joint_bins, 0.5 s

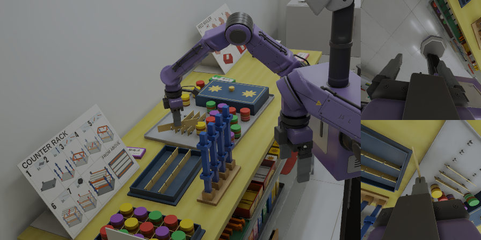R joints 141 3 -27 95 34 -58 -19, 499 -430 110, 0 0 -100, -2 -100 0, 1. L joints 169 71 52 120 7 -145 105, 332 302 347, 0 0 -100, -1 -100 0, 94. Torso joints 739. Base. Camera 739 1169 1035, -14 -86 -49, -97 21 -11

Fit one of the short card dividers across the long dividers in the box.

120 91 138 132 157 128 209 0 128 128 128 128 128 128 128 255 128 128 128 128
